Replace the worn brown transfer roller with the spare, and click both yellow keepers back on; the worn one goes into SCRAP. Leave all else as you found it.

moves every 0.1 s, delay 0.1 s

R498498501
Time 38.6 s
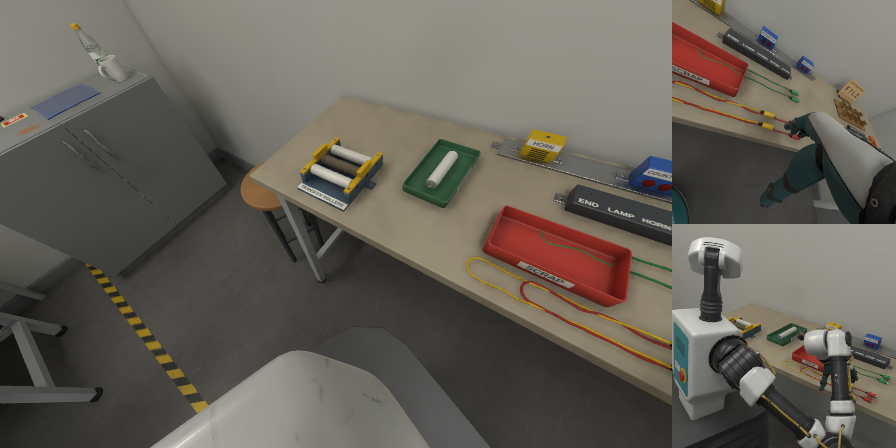C554 R596594239500600500581500558096t515488623i521606624m504606625r487607622l472604602e587598167 E555550

R498495501
R498489500e498490496
R499481500500500499500e495482495
R498474500e494478497
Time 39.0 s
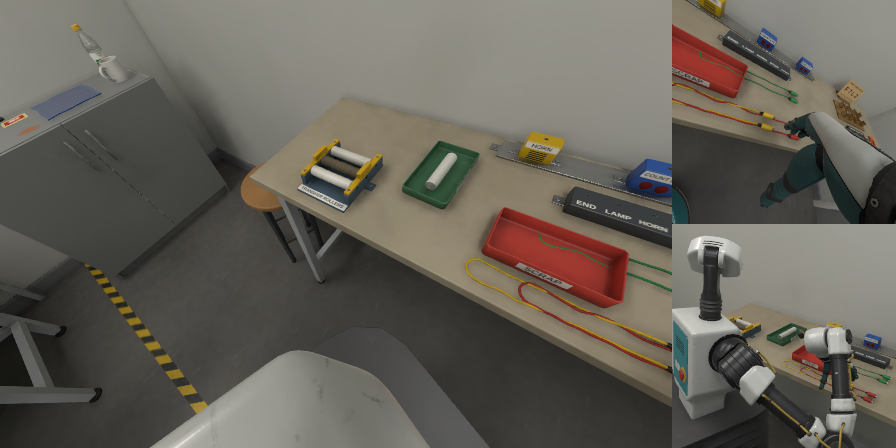C554 R597594239500600500581500558096t515488623i521606624m504606625r487607622l472604602e587600168 E555550

R497472501e496478501
R499474501e496478500
R500476501500500500500e495479498
R499479501e494480497
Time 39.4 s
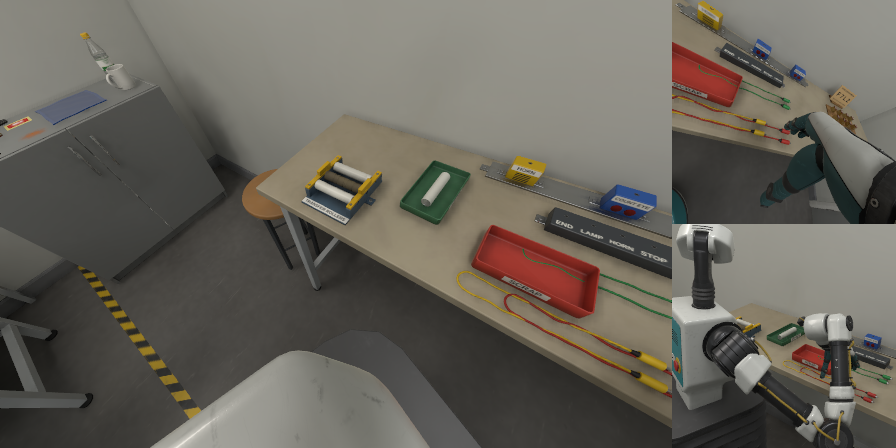C553 R602593242501600500581499558096t515488623i521606624m504606625r487607622l472604602e590600173 E555550

R498479501e494481497
R498480501e494481497
R499479501e495480497
R499480501e495480497
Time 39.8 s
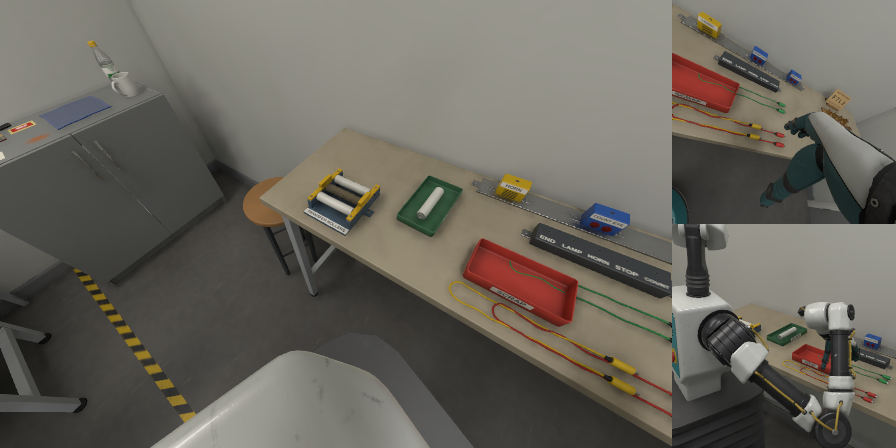C552 R605594245500600500581499558096t515488623i521606624m504606625r487607622l472604602e591602176 E555550

R499485501e493483494
R499493501e493489493
Re496495495
R499499501500500501500
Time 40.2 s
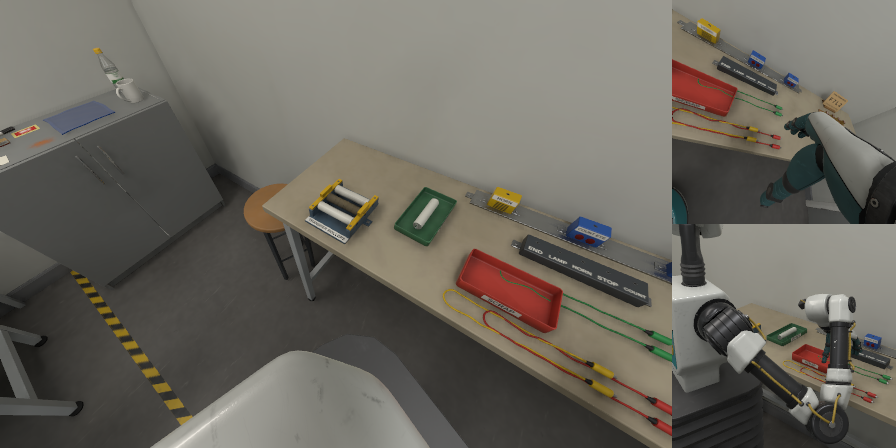C551 R607597246500600500581499558096t515488623i521606624m504606625r487607622l472604602e590604176 E555550

R499498501
hold
hold
B499502503
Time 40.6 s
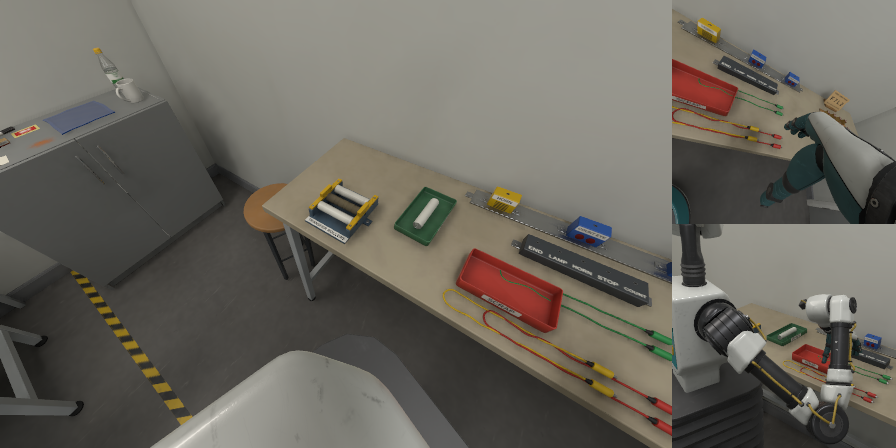C551 R606597246499600500581500558096t515488623i521606624m504606625r487607622l472604602e590604176 E555550

B495507510
B491514520
B486521529
B482527537
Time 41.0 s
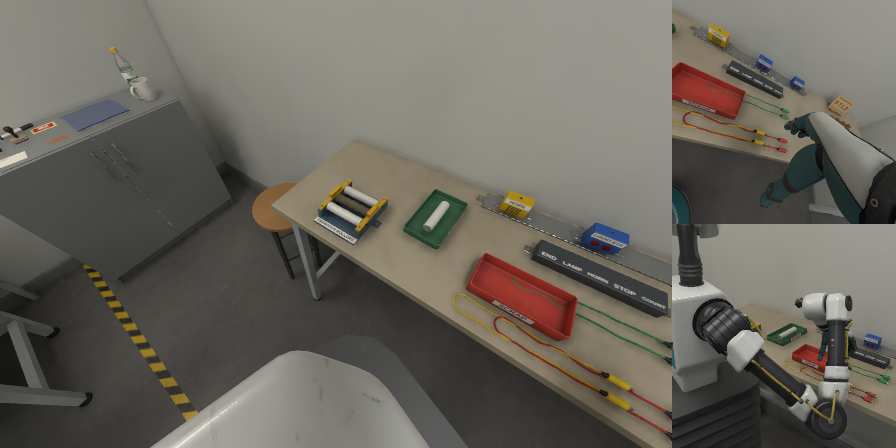C551 R606597246499600501581500558096t515488623i521606624m504606625r487607622l472604602e589604176 E555550

B478533545
B475537552
B473541558
B471543562
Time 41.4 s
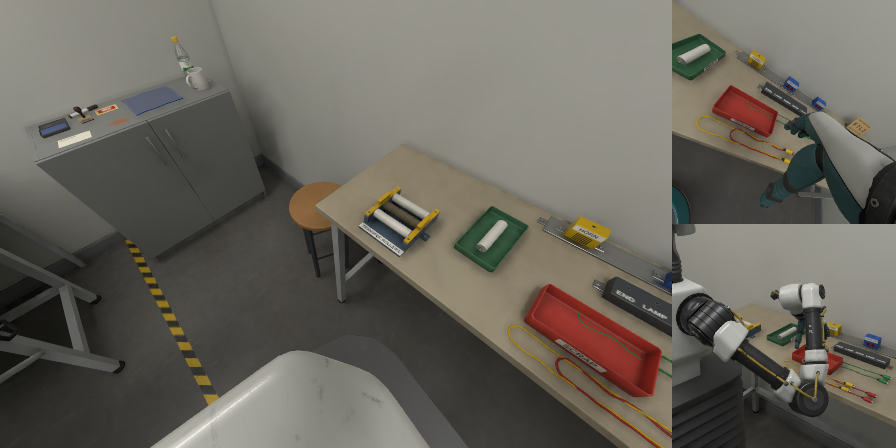C551 R606597246500600500581500558096t515488623i521606624m504606625r487607622l472604602e591604173 E555550

B468545565
B467547567
B467548568
B467547567
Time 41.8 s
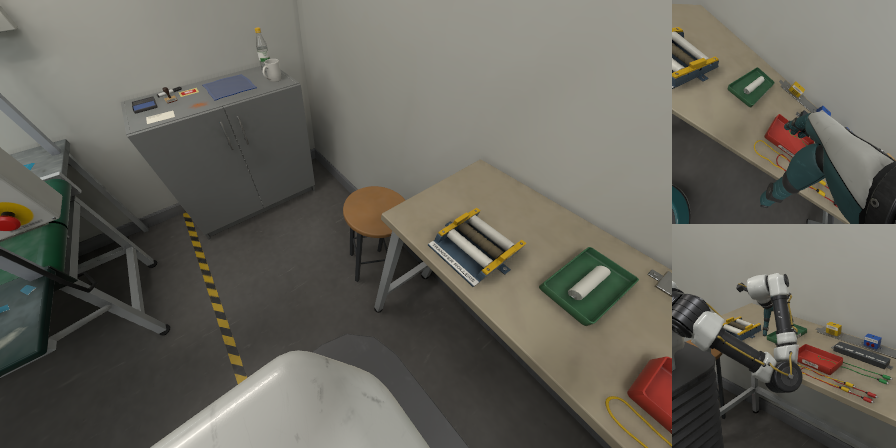C552 R606597246500600500581500558096t515488623i521606624m504606625r487607622l472604602e591603172 E555550

B467546567
B469544564
B472541559
B475538553
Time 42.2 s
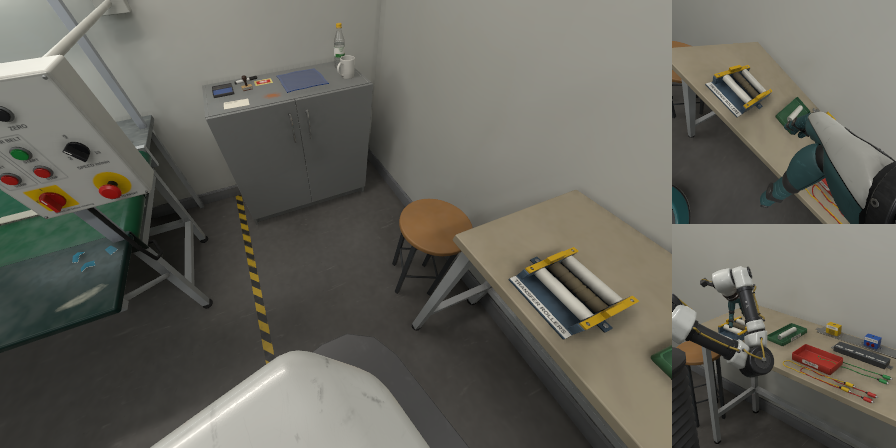C552 R606597246500600500581500558096t515488623i521606624m504606625r487607622l472604602e592603172 E555550

B478533546
B482528539
B486521530
B490515521
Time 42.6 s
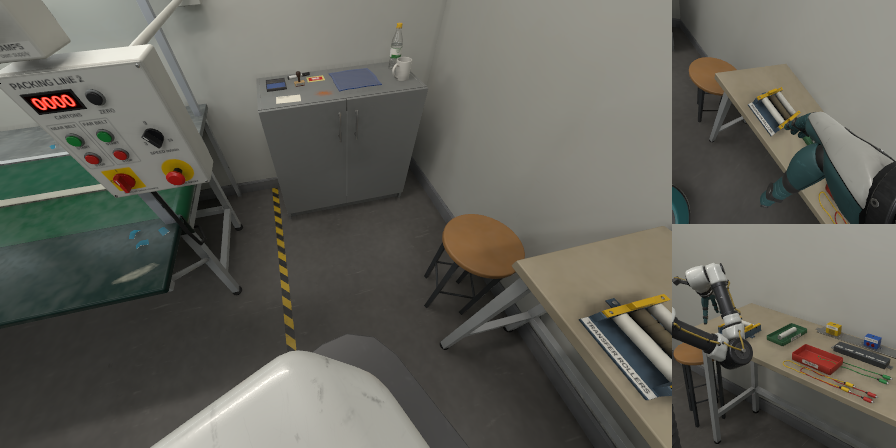C552 R607597245500600500581500558096t515488623i521606624m504606625r487607622l472604602e591603174 E555550

B494509512
hold
hold
hold
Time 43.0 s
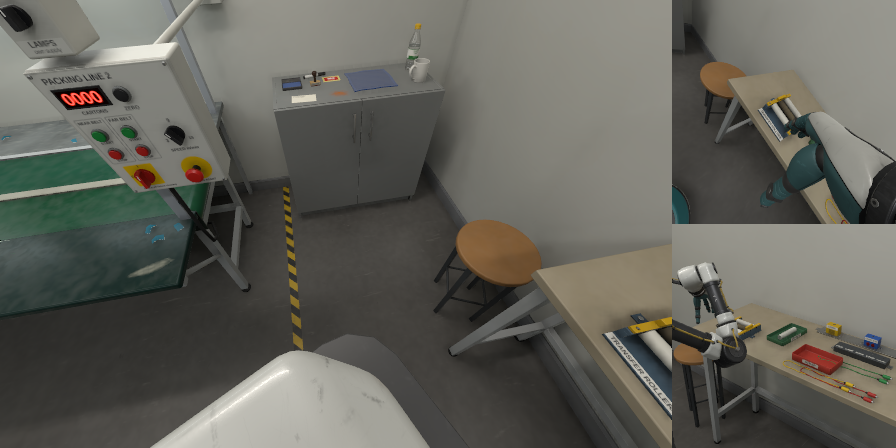C552 R607597246500600500581500558096t515488623i521606624m504606625r487607622l472604602e591603175 E555550

hold
hold
hold
hold
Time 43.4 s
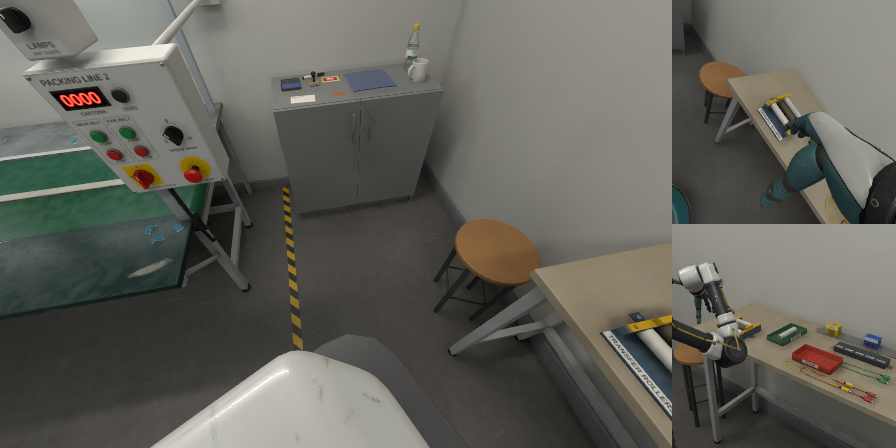C551 R606597246500600500581500558096t515488623i521606624m504606625r487607622l472604602e590604176 E555550

hold
hold
E496500
E480498
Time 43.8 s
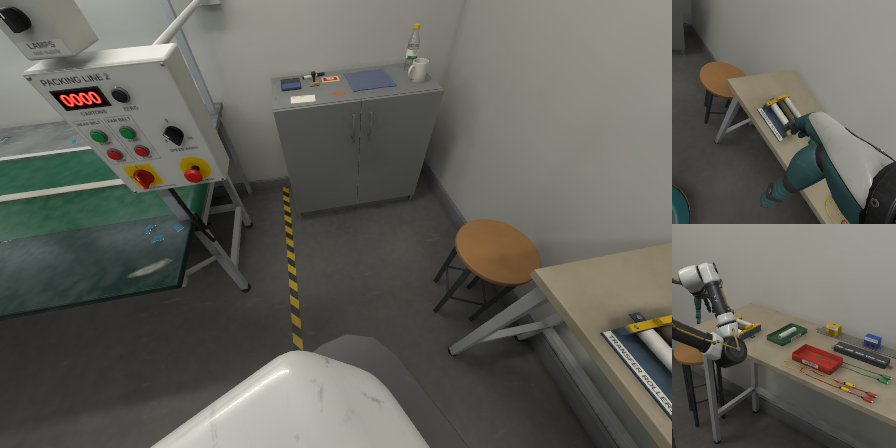C551 R606597246500600500581500558096t515488623i521606624m504606625r487607622l472604602e590603176 E554550

E453495
E421492
E392490
E368488
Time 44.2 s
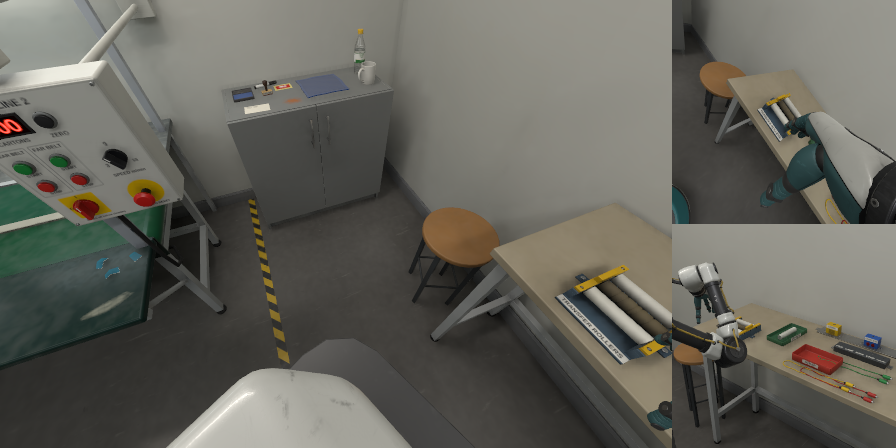C551 R601597269499600500566500575096t515488623i521606624m504606625r487607622l472604602e601604197 E542549

E351486
E344485
E345485
E355486
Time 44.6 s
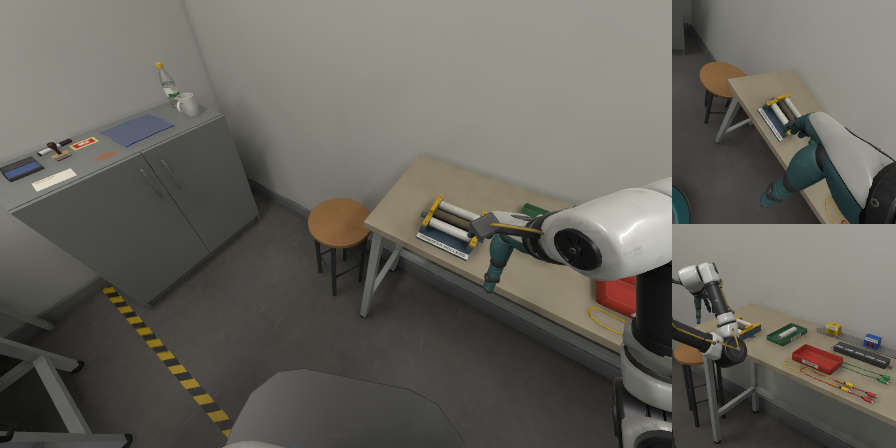C548 R559598321499600500508500600096t515488623i521606624m504606625r487607622l472604602e602605264 E505545

E375488
E403491
E436494
hold
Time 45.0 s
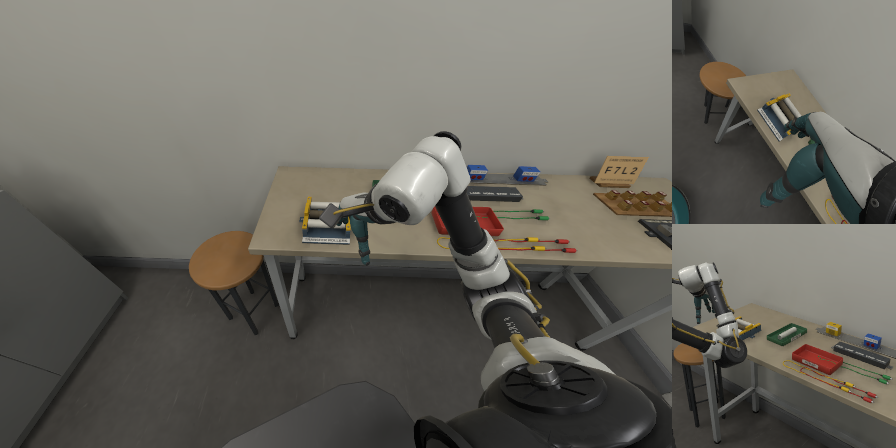C545 R506599339500600500457500590096t515488623i521606624m504606625r487607622l472604602e572605310 E475542

hold
hold
hold
hold
hold
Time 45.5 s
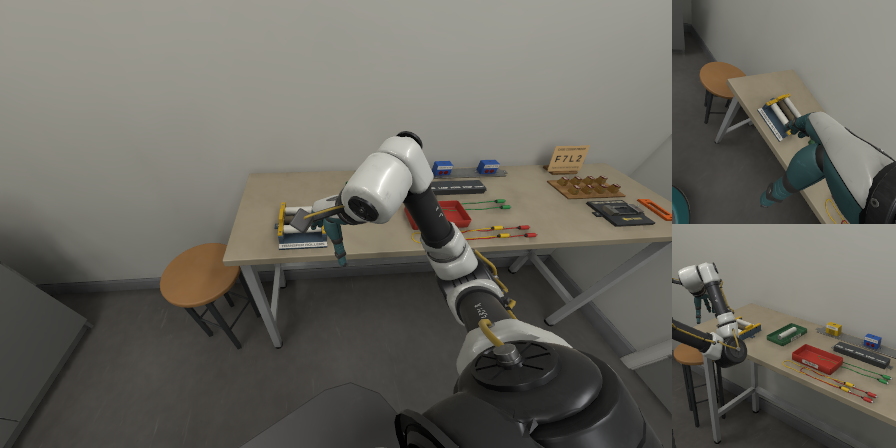C544 R498599339500600500450500587096t515488623i521606624m504606625r487607622l472604602e566606316 E470542

hold
Rm500499500
Ri498500500m500485500r500492501l500499501
Ri496500500m500453485r500462496l502480507
Ri495500500m501445465r502437471l505448498
Rm502457453r502446450l507437471
Ri498500500m502482464r502472451l505458452
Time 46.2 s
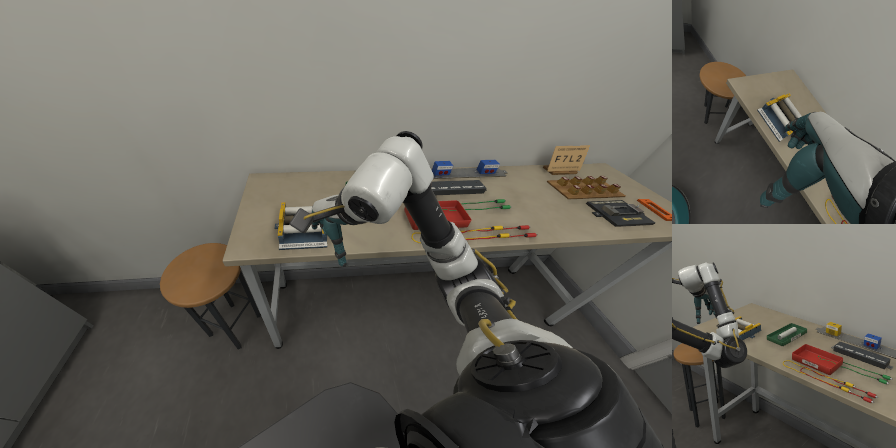C544 R498599339500600500450500587081t515488623i517606624m504562611r487567616l474581609e566606316 E470542

Rr501495472
Rm501499494l500500482
Rm500499498r500501497
Rr500500498l501500498
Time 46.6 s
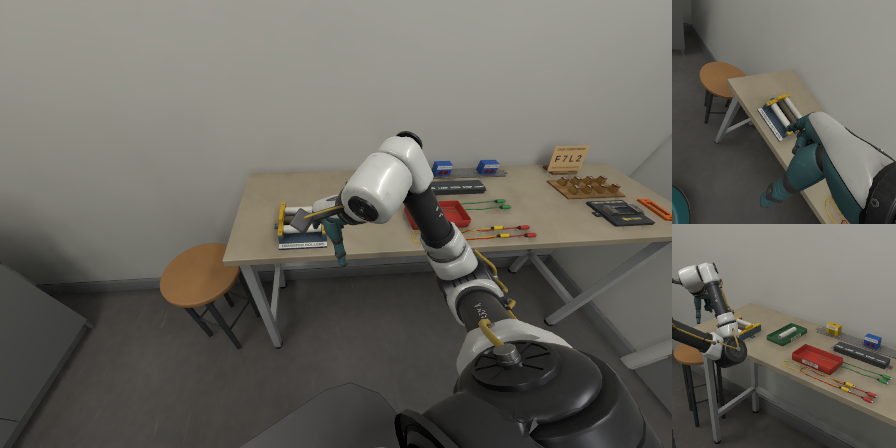C544 R498599339500600500450500587072t515488623i516605624m506544575r490540568l478539562e566606316 E470542

R498498498500500501500r500500499
R497498498499500502500
R496499497498501502500
R494499497497502504500
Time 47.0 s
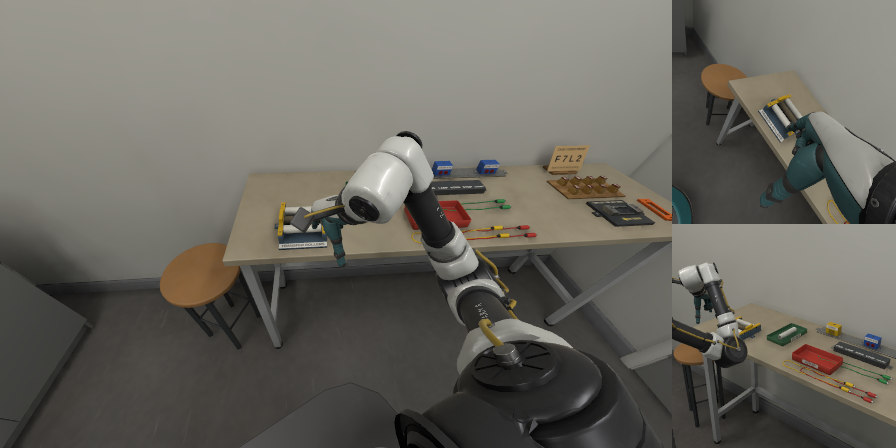C544 R497599338498600498450500587072t515488623i516605624m506543574r490540566l479539560e566605316 E470542

R493499496496502505500
R492499495495502506500
R490498494494503508500
R489498494493503509500
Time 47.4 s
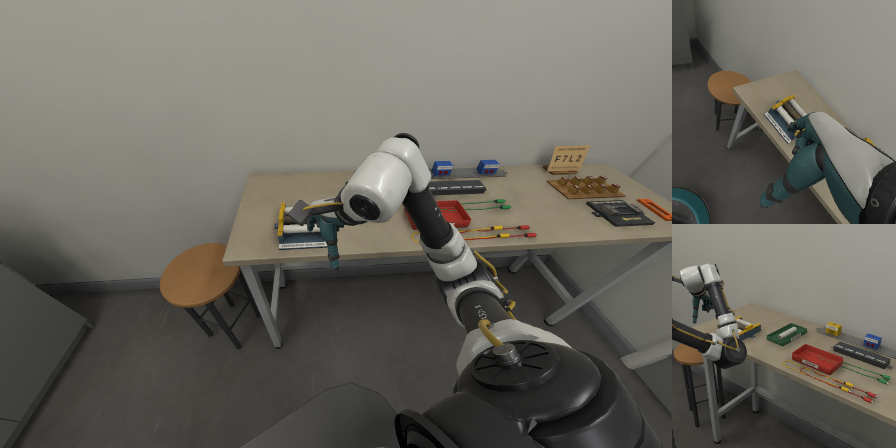C544 R494599337489599492453502588072t515488623i516605624m506543574r490540566l479539560e566606315 E470542

R488497494492504510500
R487497493490504511500
R487496492489505511500
R486495491487506512500
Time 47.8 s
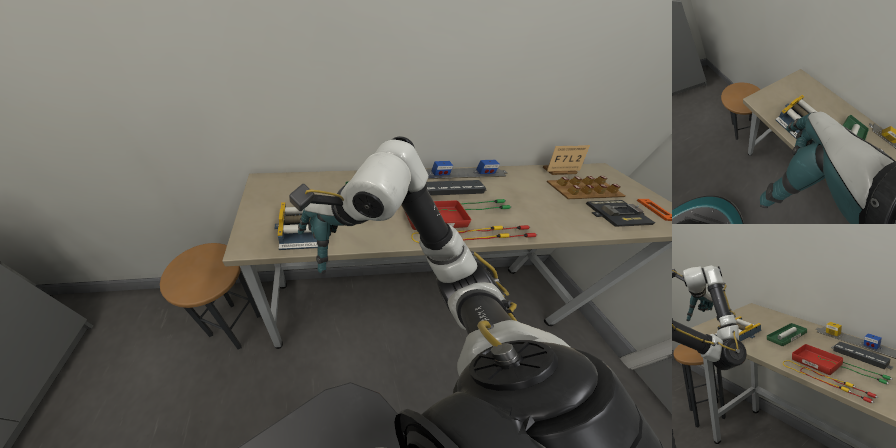C544 R488598334474594480458507590072t515488623i516605624m506543574r490540566l479539560e567607314 E470542

R485493491485507514500
R485492491484507514500
R485490491482508514500
R485488491480508515500
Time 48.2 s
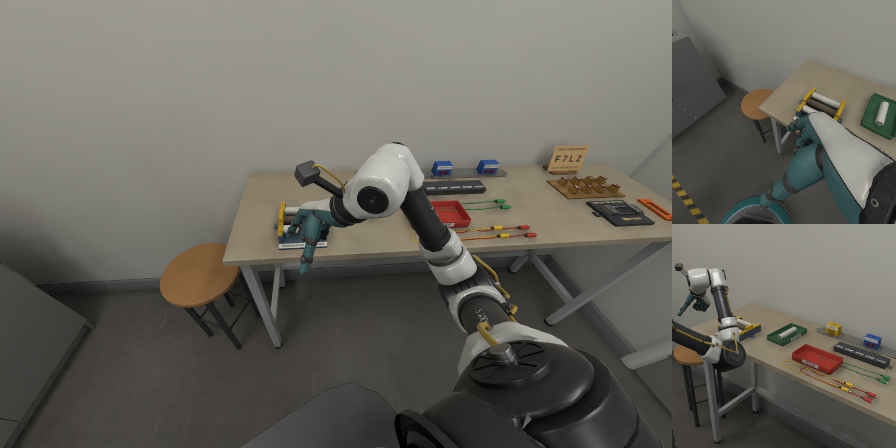C544 R482595330453580463464521591072t515488623i516605624m506543574r490540566l479539560e567608313 E470542

R486486492478509516500
R487484494476510516500
R487482495474510516500
R488480497471511515500
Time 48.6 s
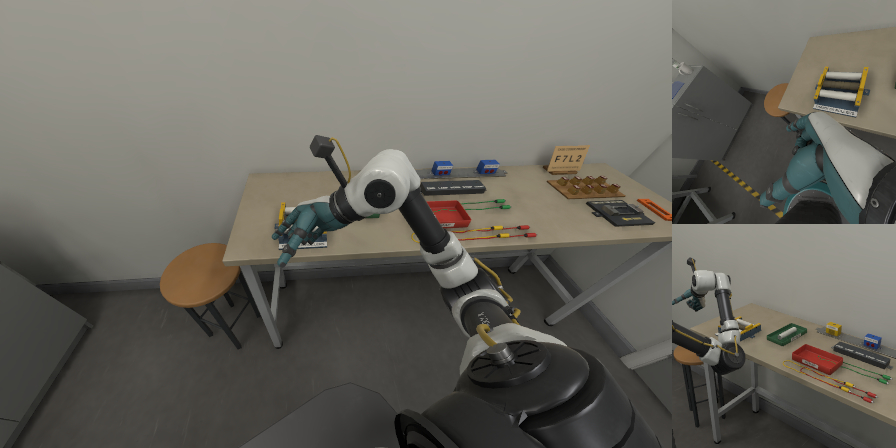C544 R475588326431550449469544584072t515488623i516605624m506543574r490540566l479539560e568609311 E470542

R490479500469511515500
R492477503467511516500
R495477507465512515500
R497476511462512515500
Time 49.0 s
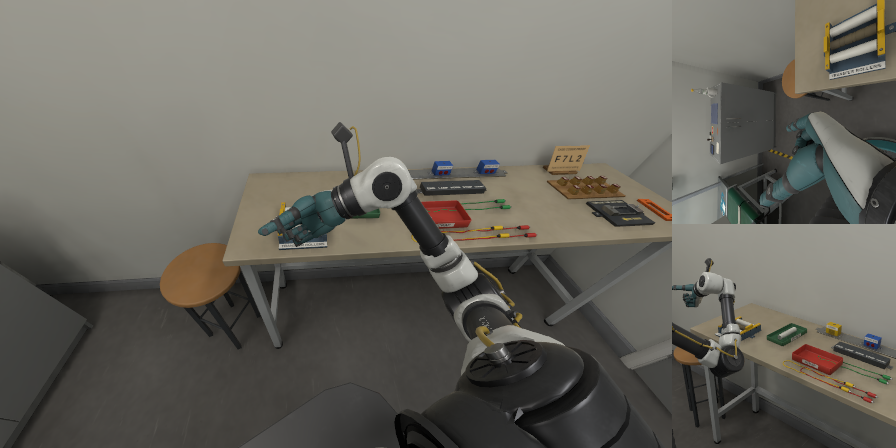C544 R471577327415506448468573561072t515488623i516605624m506543574r490540566l479539560e569611309 E470542

R498476515460511515500
R501477519458511514500
R504479523456510514500
R507482527454510515500
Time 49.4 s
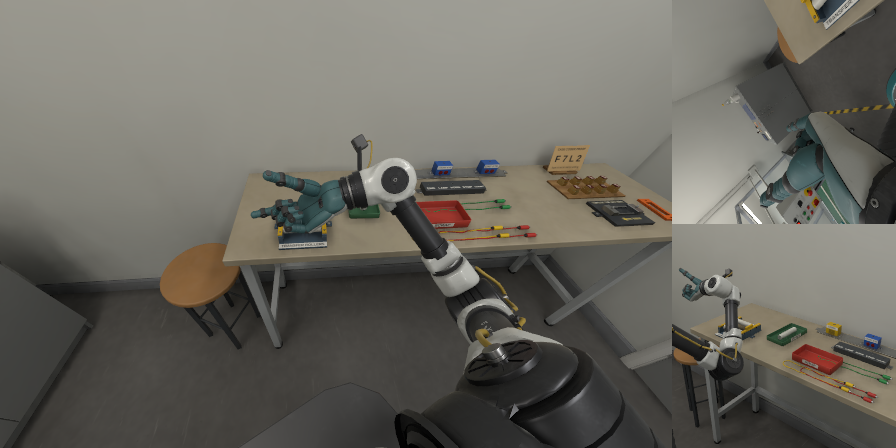C544 R471566336411462474457589515072t515488623i516605624m506543574r490540566l479539560e571612307 E470542

R509485531454509515500
R512489535452508515500
R514493538451507515500
R517498540451506516500
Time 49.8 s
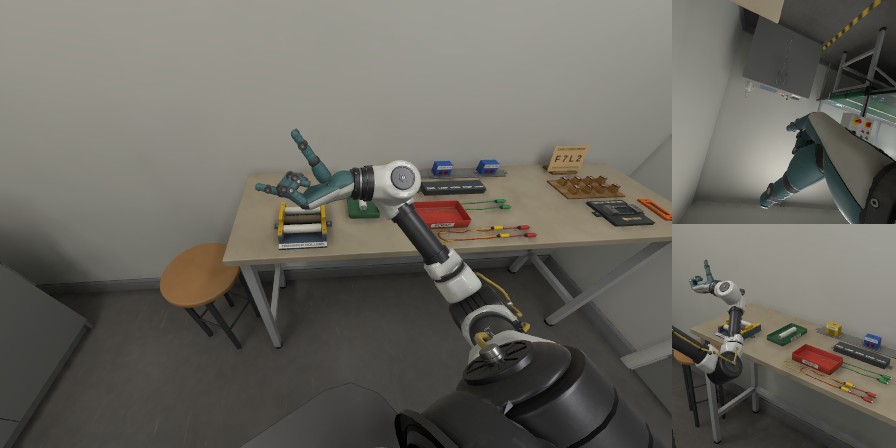C544 R476560353422441522437568462072t515488623i516605624m506543574r490540566l479539560e572613304 E470542

R520502542450505518500
R524505545447505521500
R528506549445506525500
R531504551448506529500
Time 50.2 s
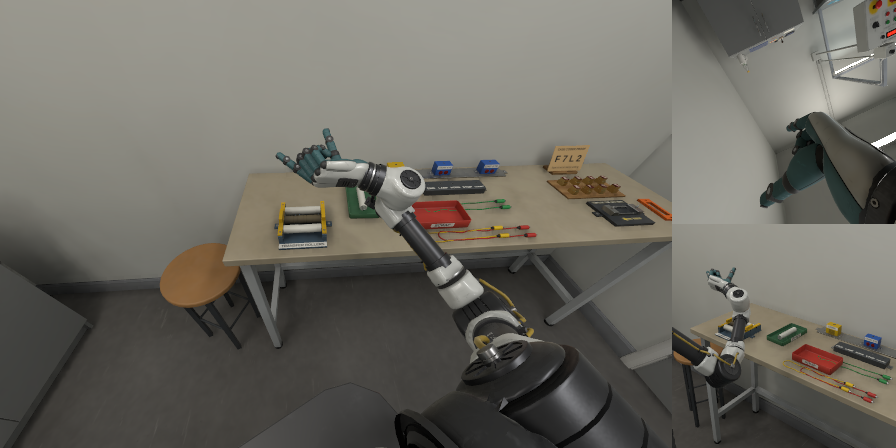C544 R487562375441459569423505437072t515488623i516605624m506543574r490540566l479539560e574615301 E470542

R532503550453507532500
R530502546460508531500
R526503542465508530500
R522508539467508528500
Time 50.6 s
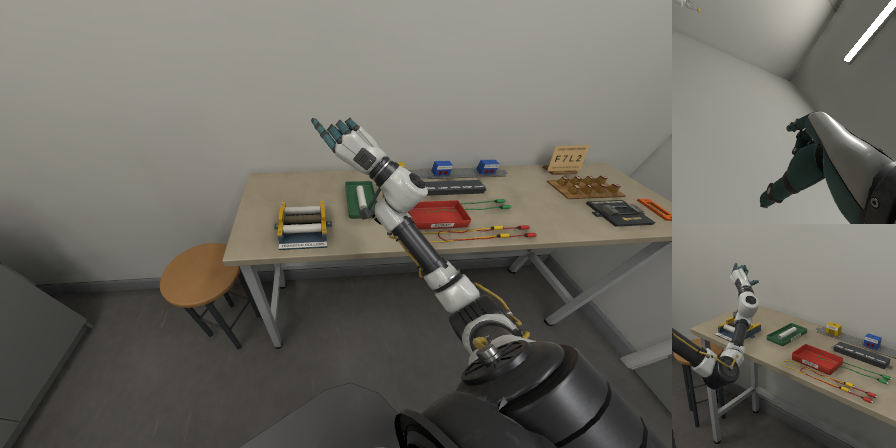C544 R503566400461497592437428471072t515488623i516605624m506543574r490540566l479539560e571617300 E470542

R516514534468507524500
R510521530468505523500
R502527525468502521500
R494532519467499520500
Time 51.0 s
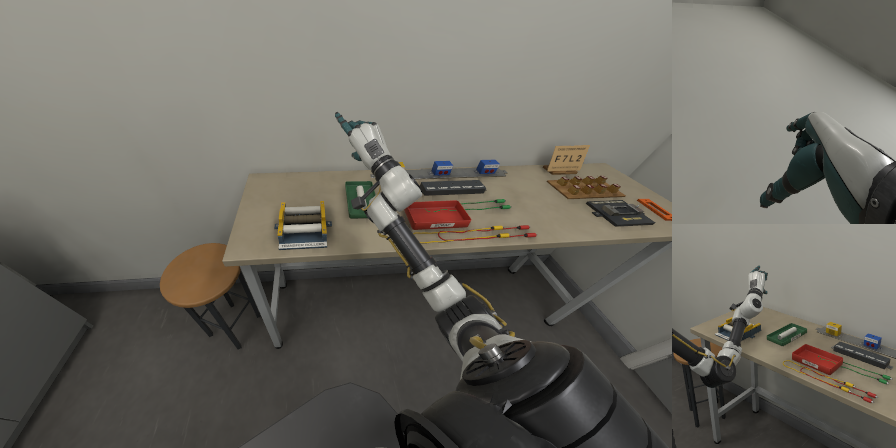C544 R509576412464525590462408511072t515488623i516605624m506543574r490540566l479539560e566619301 E470542

R486534512467497518500
R481535505467496516500
R475534498468493514500
R471532492470492511500
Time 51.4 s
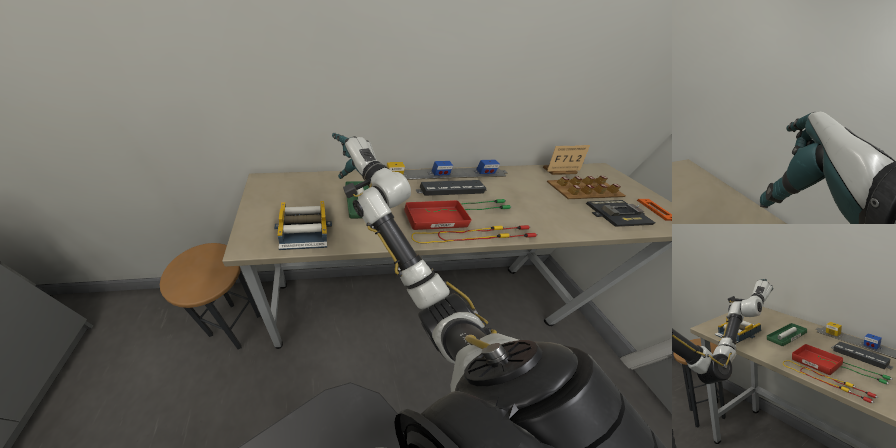C544 R500596416446557562485421560072t515488623i516605624m506543574r490540566l479539560e557620304 E470542

R471529489473493507500
R474524489477494502500
R479520491481496496500
R485516495485499491500
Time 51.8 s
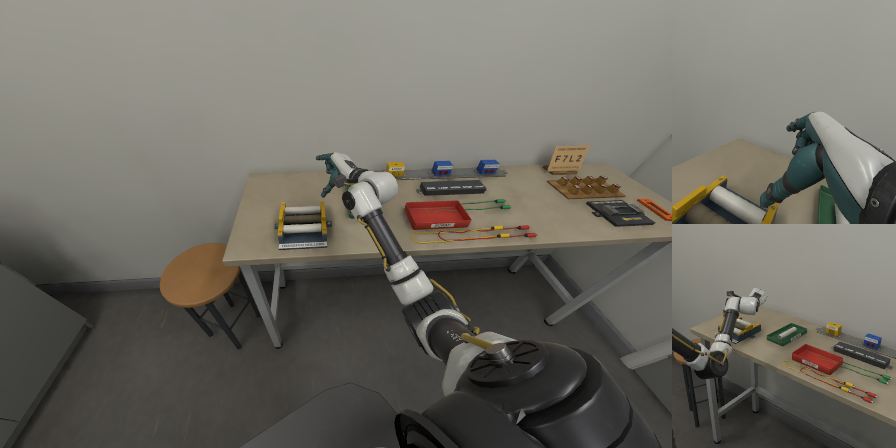C544 R490607411438570536484443581072t515488623i516605624m506543574r490540566l479539560e551621305 E470542

R490513497488501488500
R494510499490503487500
R498507499491505486500
R501505498492505485500
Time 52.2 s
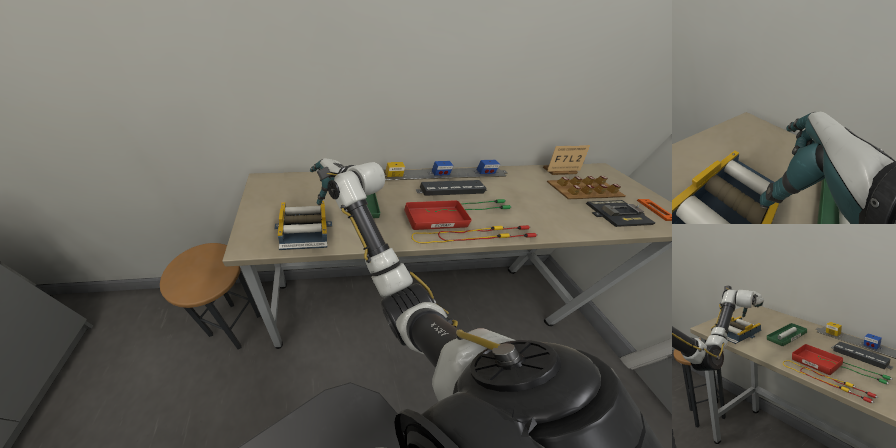C544 R487614410455586523478464591072t515488623i516605624m506543574r490540566l479539560e537619309 E470542

R501502497493505485500
R501501496493506487500
R501499494493506488500
R502497493493505488500
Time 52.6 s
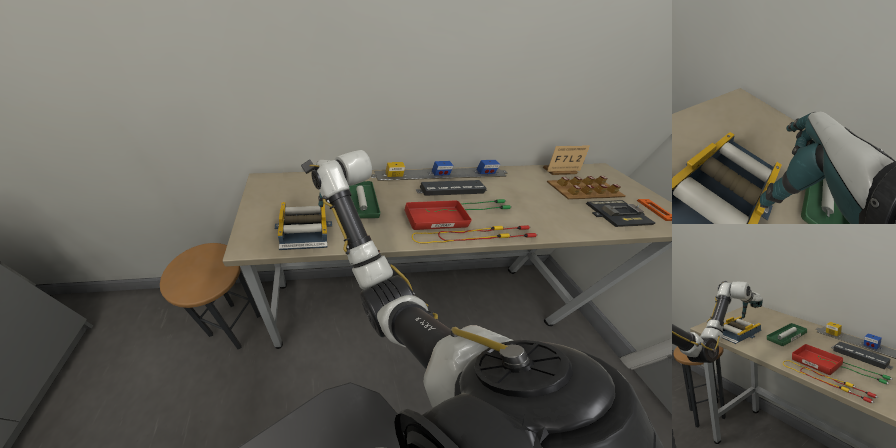C544 R488616409475595516480479596072t515488623i516606624m506543574r490540566l479539560e527616312 E470542

R502496492494505490500
R501496492494505491500
R501495492494504492500
R501494491495503493500
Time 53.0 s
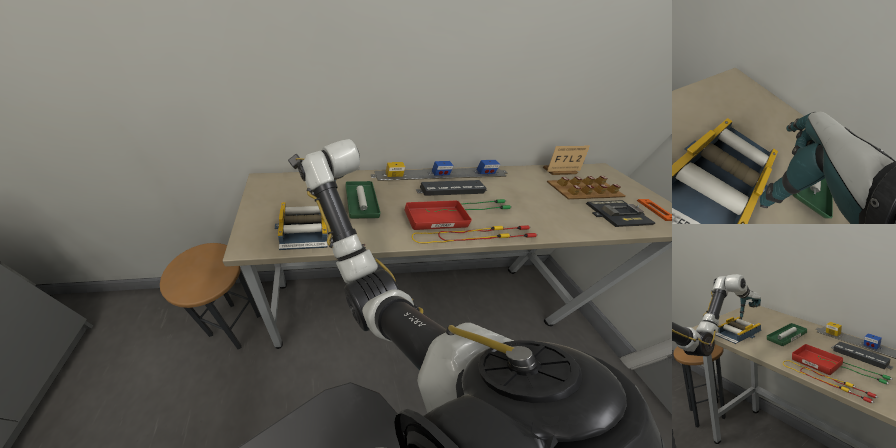C544 R490616406487599509484489598072t515488623i516605624m506543574r490540566l479539560e521613313 E470542

R500494491496503494500
R500494492496503494500
R500494494497503495500
R500495494497502497500
